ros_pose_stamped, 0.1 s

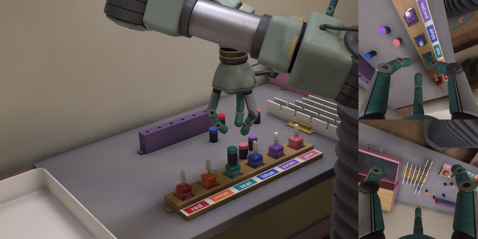R 433 -130 300, 0 0 -100, 0 100 0, 142, tips 0 -82 147, 71 41 147, -71 41 147. L 399 237 121, 0 0 -100, -96 -28 0, 35, tips 0 26 147, 22 -13 147, -22 -12 147. Base. Camera -531 749 616, 85 -34 -41, -40 -91 -6
right_pose: {position: {x: 0.4333, y: -0.1300, z: 0.2997}, orientation: {x: -0.001, y: -1.000, z: 0.000, w: 0.002}}
right_gripper: {position: 0.1421}
right_thumb: {thumb_x: 0.0000, thumb_y: -0.0818, thumb_z: 0.1467}
right_index: {index_x: 0.0707, index_y: 0.0408, index_z: 0.1467}
right_middle: {middle_x: -0.0707, middle_y: 0.0408, middle_z: 0.1467}
left_pose: {position: {x: 0.3993, y: 0.2374, z: 0.1211}, orientation: {x: 0.800, y: -0.599, z: -0.002, w: 0.001}}
left_gripper: {position: 0.0346}
left_thumb: {thumb_x: 0.0000, thumb_y: 0.0256, thumb_z: 0.1469}
left_index: {index_x: 0.0217, index_y: -0.0125, index_z: 0.1466}
left_middle: {middle_x: -0.0220, middle_y: -0.0124, middle_z: 0.1466}
base: {forward: 0.0000, left: 0.0000, turn_left: 0.000}

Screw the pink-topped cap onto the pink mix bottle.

right_pose: {position: {x: 0.4332, y: -0.1298, z: 0.2996}, orientation: {x: -0.001, y: -1.000, z: 0.000, w: 0.001}}
left_pose: {position: {x: 0.4227, y: 0.2166, z: 0.1217}, orientation: {x: 0.933, y: -0.360, z: -0.002, w: 0.002}}
left_gripper: {position: 0.0349}
left_index: {index_x: 0.0221, index_y: -0.0126, index_z: 0.1467}
left_middle: {middle_x: -0.0216, middle_y: -0.0126, middle_z: 0.1471}
